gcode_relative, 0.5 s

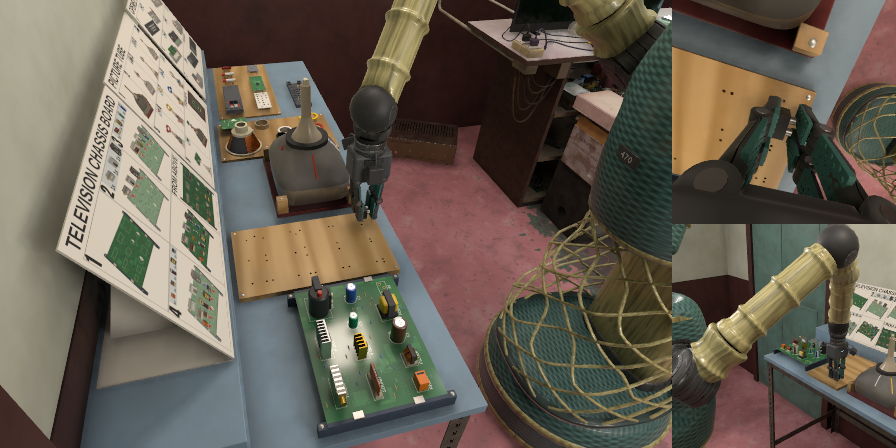R 717 -80 44, 1 0 -100, -99 -10 -1, 19. Camera 913 668 658, -13 -75 -65, -99 16 2

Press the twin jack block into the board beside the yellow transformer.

G91 G1 X2.7 Y97.3 Z43.8 A-0.1 B0.3 C0.0 S0.4
